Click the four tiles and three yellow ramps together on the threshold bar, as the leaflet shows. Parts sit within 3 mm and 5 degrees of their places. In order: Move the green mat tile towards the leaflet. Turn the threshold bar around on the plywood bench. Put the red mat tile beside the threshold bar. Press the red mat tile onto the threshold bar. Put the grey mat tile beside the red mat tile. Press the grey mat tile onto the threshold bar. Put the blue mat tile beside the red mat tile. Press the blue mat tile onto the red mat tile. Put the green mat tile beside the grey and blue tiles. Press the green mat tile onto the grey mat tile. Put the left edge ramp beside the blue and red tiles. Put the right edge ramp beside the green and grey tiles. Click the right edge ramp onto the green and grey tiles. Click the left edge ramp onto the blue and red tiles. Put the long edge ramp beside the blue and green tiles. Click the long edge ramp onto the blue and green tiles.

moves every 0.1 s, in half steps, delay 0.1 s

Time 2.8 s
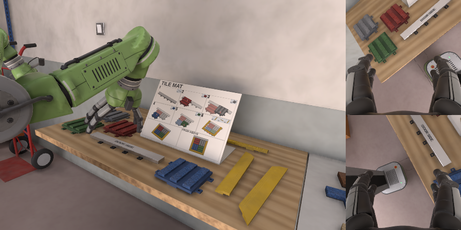C518 R461561404468589531586513550126t518426647i518574647m482574647r482426647e434526327 L374561471544584531529519406126t518574647i518426647m482426647r482574647e380531386

hold
R500504500 L500504500
R500516500e500518500 L500518500e500518500
R498534499e500534500 L501534498e500534500
R498548499e498544499 L501546498e501544498
R500552500e498546499 L500550500e501546498
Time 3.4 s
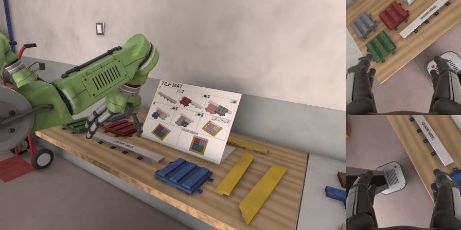C518 R460568404468589531586513550126t518426647i518574647m482574647r482426647e434532327 L375568471544584531529519406126t518574647i518426647m482426647r482574647e380537386

R501552498e498548499 L498552499e501546498
R501544498e500546500 L500544500e500544500
R500542500e500544500 L500542500e500544500
R500540500e500542500 L500540500e500544500
R500532500e502540501 L498532499e499542502
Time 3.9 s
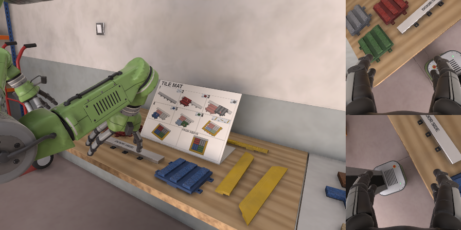C518 R460581404468589531586514550126t518426647i518574647m482574647r482426647e434544327 L374581471544584531529519406126t518574647i518426647m482426647r482574647e381549386

R500516500e502524501 L500516500e499528502
Re500508500
hold
hold
hold
B502500500
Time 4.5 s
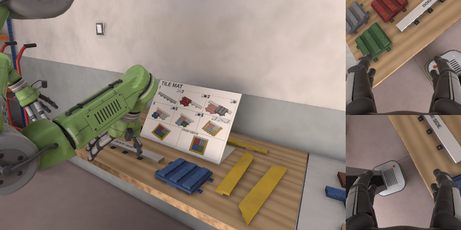C518 R461582404468589531586513550126t518426647i518574647m482574647r482426647e434547327 L375582471544584531529519406126t518574647i518426647m482426647r482574647e380553386

B508498502
R500500500 L500500500 B519495505
B530491508
B540489510
B548487513
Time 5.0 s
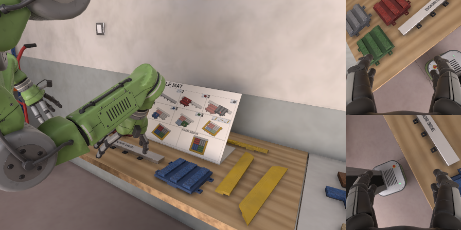C518 R469582411468590530585513552126t518426647i518574647m482574647r482426647e445547335 L381582477544584532531519407126t518574647i518426647m482426647r482574647e390553393

B555486514
B559484515
B560484516
B559484516
B557485515
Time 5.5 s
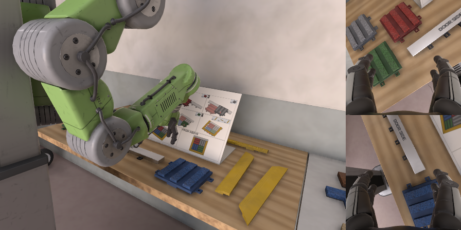C518 R495582437465589528581514557126t518426647i518574647m482574647r482426647e472547356 L404582497541584535537519409126t518574647i518426647m482426647r482574647e414553411

B552486513
B545488511
B537490509
B527493507
B515496504
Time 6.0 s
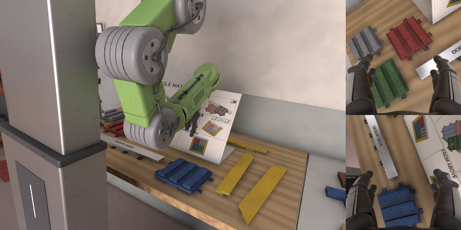C518 R509583452464589527579514560126t518426647i518574647m482574647r482426647e491547372 L416582509540584536540519410126t518574647i518426647m482426647r482574647e431553425

hold
hold
hold
hold
hold
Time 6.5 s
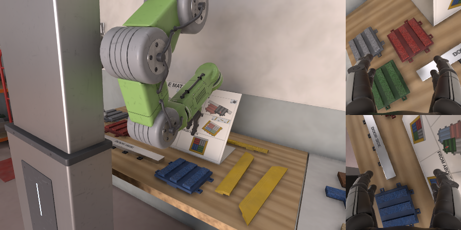C518 R509582452465589527579513560126t518426647i518574647m482574647r482426647e492547373 L416582508540584536540519411126t518574647i518426647m482426647r482574647e432553425

hold
hold
hold
hold
L494500504499500502500t500495500i500505500m500505500r500495500
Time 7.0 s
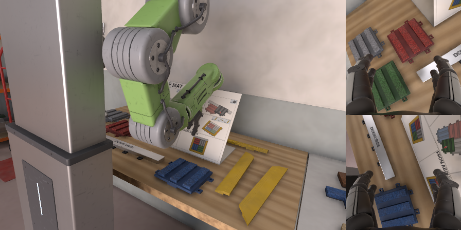C518 R510582452464589527579513560126t518426647i518574647m482574647r482426647e492547373 L416582509540584536540519411126t518574647i518426647m482426647r482574647e432553425

L490502513t500490500i500510500m500510500r500490500
L482504525497500505500t500488500i500512500m500512500r500488500
L473508534497498507500t500490500i500511500m500511500r500489500
L463510547497498512500t500493500i500511500m500511500r500489500
L457512555496498514500t500495500i500511500m500511500r500489500
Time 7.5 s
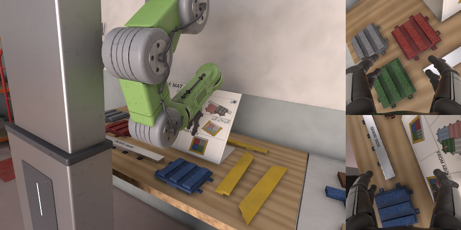C518 R510582452464589527579513560126t518426647i518574647m482574647r482426647e492547373 L409584518534588534539519410099t518559647i518443647m482443647r482557647e426554433

L454512565495496515500t500495500i500511500m500511500r500489500
L454514569492494516500t500494500i500511500m500511500r500489500
L459518574492494518500t500493500i500511500m500511500r500489500
L469520576491492520500t500492500i500511500m500511500r500489500
L497520573491488520500t500491500i500512500m500512500r500488500
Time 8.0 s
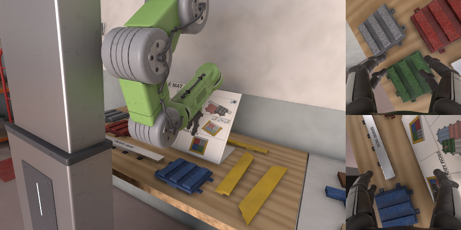C518 R509582452464589527579513560126t518426647i518574647m482574647r482426647e492547373 L399590538518594528542518411073t518549647i518459647m482459647r482541647e416555451

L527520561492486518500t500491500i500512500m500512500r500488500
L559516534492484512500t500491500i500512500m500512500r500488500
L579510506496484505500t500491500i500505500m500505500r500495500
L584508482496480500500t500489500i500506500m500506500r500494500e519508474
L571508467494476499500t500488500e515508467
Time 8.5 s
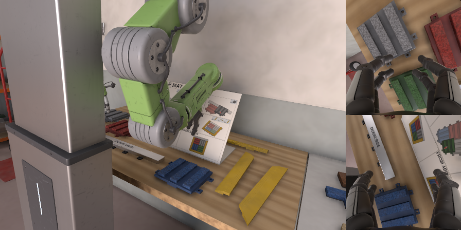C518 R510582452464590527579514560126t518426647i518574647m482574647r482426647e492547373 L416594542508597523554515417046t518534647i518471647m482471647r482529647e418556455

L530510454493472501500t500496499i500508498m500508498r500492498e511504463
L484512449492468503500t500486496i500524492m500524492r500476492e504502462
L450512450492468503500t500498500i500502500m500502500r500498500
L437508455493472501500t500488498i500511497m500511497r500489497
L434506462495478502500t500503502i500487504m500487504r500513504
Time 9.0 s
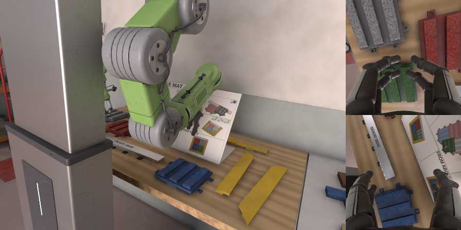C518 R509582452464589527579514560126t518426647i518574647m482574647r482426647e492547373 L407596529500598518574512434021t518522645i518484644m482484644r482516644e419556446

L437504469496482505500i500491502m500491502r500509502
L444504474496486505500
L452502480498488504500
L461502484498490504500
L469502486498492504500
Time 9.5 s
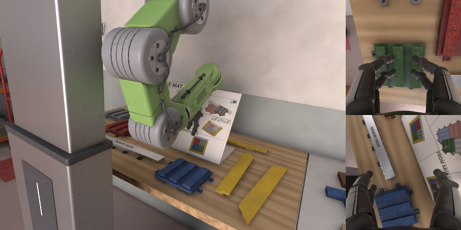C518 R510582452464589527579514560126t518426647i518574647m482574647r482426647e492547373 L394597524496599515581512443035t518526647i518475646m482475646r482525646e420556444

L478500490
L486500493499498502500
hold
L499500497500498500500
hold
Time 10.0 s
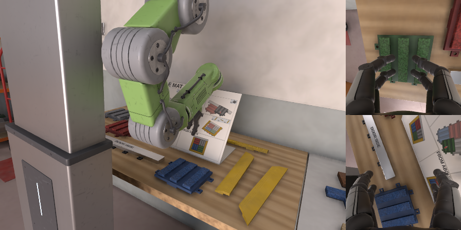C518 R510582452464589527579513560126t518426647i518574647m482574647r482426647e492547373 L391598523495599514582513445035t518526647i518475646m482475646r482525646e420556444

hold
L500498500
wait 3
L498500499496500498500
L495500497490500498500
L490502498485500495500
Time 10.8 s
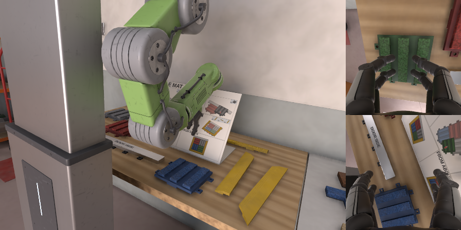C518 R510582452464589527579513560126t518426647i518574647m482574647r482426647e492547373 L391598523496599511583510445035t518526647i518475646m482475646r482525646e419556446

L489504499483500494500
L492512498486500493500
L495518497489500495500
L496520498
L498520499
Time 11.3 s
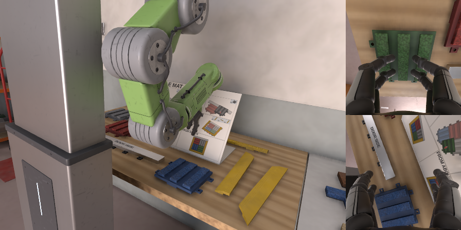C518 R509582452464589527579513560126t518426647i518574647m482574647r482426647e492547373 L389601522500600500583500444035t518526647i518475646m482475646r482525646e416554452

L501520498
L501518498
L501514498
L501510498
L501508498
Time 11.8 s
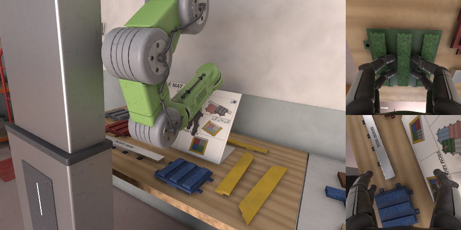C518 R510582452464589527579513560126t518426647i518574647m482574647r482426647e492547373 L389605522500600500583500444035t518526647i518475646m482475646r482526646e417555452

Lm500499500
Lt500495500i500504500m500504500r500496500
hold
hold
Lt500494499i500505500m500504500r500496500
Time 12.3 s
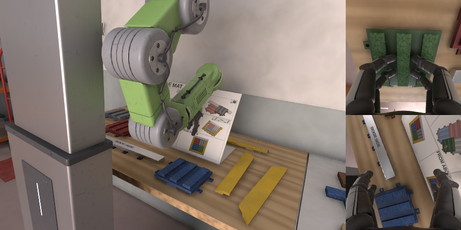C518 R510582452464589527579513560126t518426647i518574647m482574647r482426647e492547373 L389605522500600500583500444031t518525647i518478646m482477646r482523646e417556452

Lm500504500r500496500
Li500499500m500504500r500496500
Lt500501500i500499500m500504500r500500501
Lm500505500
hold
Lt500499500i500501500m500501500r500499500
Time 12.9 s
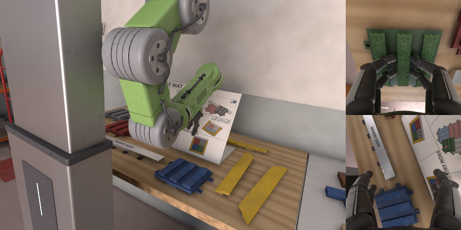C518 R510582452464589527579513560126t518426647i518574647m482574647r482426647e492547373 L389605522500600500583500444029t518523647i518478646m482479647r482523647e417556452

Lt500494499i500507498m500507498r500492498
Lt500490497i500513496m500513495r500486495
Lt500487496i500516495m500518494r500482494
Li500515495m500517494
L501504498
L501498498
L501492498
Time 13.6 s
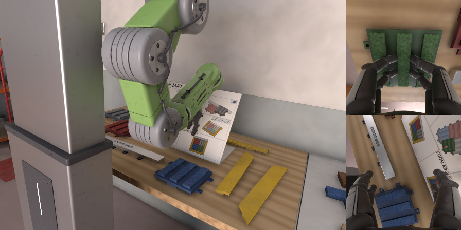C518 R510582452464589527579513560126t518426647i518574647m482574647r482426647e492547373 L389606522500600500583500444024t518520646i518481646m482481646r482521646e417556452

L500484500
L500482500
L501486498
L501488498
hold
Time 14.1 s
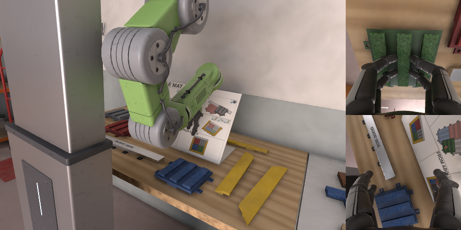C518 R509582452464590527579514560126t518426647i518574647m482574647r482426647e492547373 L389602522500600500583500444024t518520646i518481646m482481646r482521646e416554452

hold
hold
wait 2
L502496496
hold
hold
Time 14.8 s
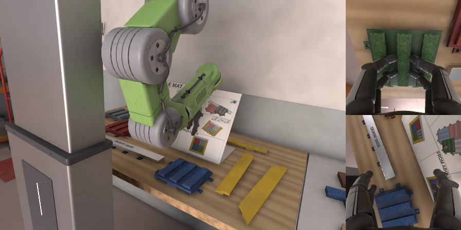C518 R509582452464590527579513560126t518426647i518574647m482574647r482426647e492547373 L389602522500600500583500444024t518520646i518481646m482481646r482521646e417554452

hold
L502484501
L508470506503498499500
L522456524509490500500e499494506
L539450540516482499500e504494506
L554450558523476498500e506494507
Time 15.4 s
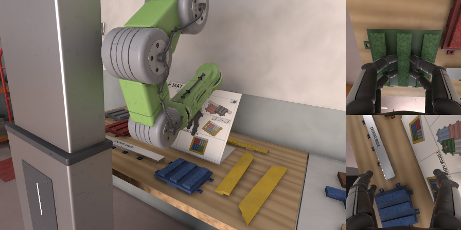C518 R509582452464590527579513560126t518426647i518574647m482574647r482426647e492547373 L392596526500600505585502448024t518520646i518480646m482481646r482520646e417553453

L567456569529472496500e507498508
Re500500500 L573464576529468494500e507506512
L575470577530468492500
L568476572528472491500
L561480564527474490500
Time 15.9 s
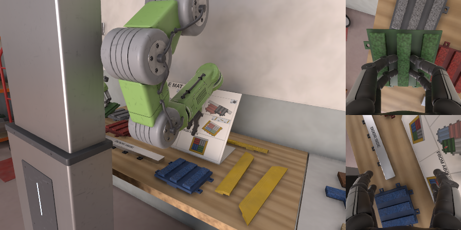C518 R509582452464590527579514560126t518426647i518574647m482574647r482426647e492547373 L412586548500595531597507477024t518520646i518480646m482481646r482520646e419553456

L549486551522480490500i500515494r500485495
L539488540519484491500
L527492528514488493500
L517494517508494497500
L506496505505498498500
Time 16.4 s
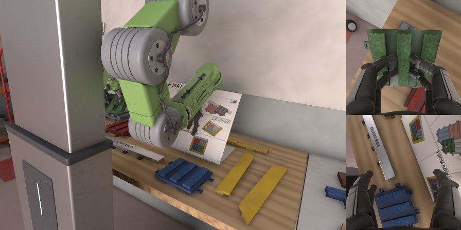C518 R510582452464590527579514560126t518426647i518574647m482574647r482426647e492547373 L422583558501590544600503491024t518520646i518481646m482481646r482521646e420554459

L502496501
hold
hold
hold
L512498499497502501500
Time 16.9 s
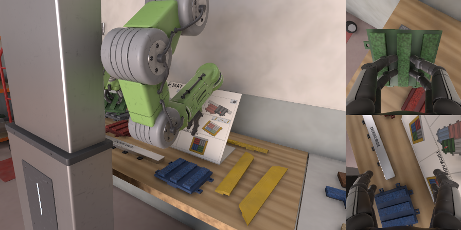C518 R510582452464590527579514560126t518426647i518574647m482574647r482426647e492547373 L422583559501589545600503491024t518520646i518481646m482481646r482521646e420554458

L526498501494506504500
L547496504490510507500
L565496508486514507500
L587496512481520507500
L601496514478524510500
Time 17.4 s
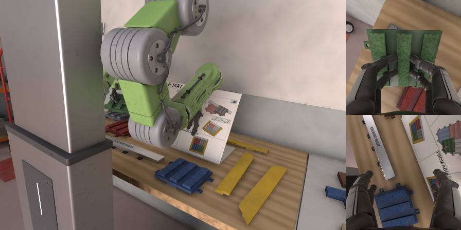C518 R510582452464590527579513560126t518426647i518574647m482574647r482426647e492547373 L439584561500595533597507478024t518520646i518481646m482481646r482521646e424551467

L608496515476526509500
L609498513475526506500
L609506513476526504500
L604514513476526504500
L598526513479524503500
